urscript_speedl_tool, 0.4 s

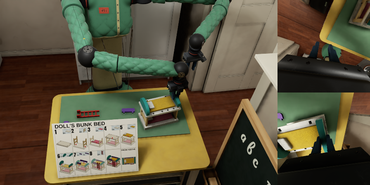R 264 1182 1141, 0 100 0, 94 1 33, 17. L 368 1128 1337, -1 100 0, -95 0 -32, 31. Base. Camera 1360, 3 71 70, 100 -4 0

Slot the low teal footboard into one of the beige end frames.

speedl(in_tool([-0.001, 0.000, 0.023, 0.00, 0.00, 0.00]), a=5) # right
rq_move(236) # right
speedl(in_tool([0.000, 0.000, 0.000, 0.00, 0.00, 0.00]), a=5) # left
rq_move(184) # left
set_base([0.000, 0.000, 0.000])
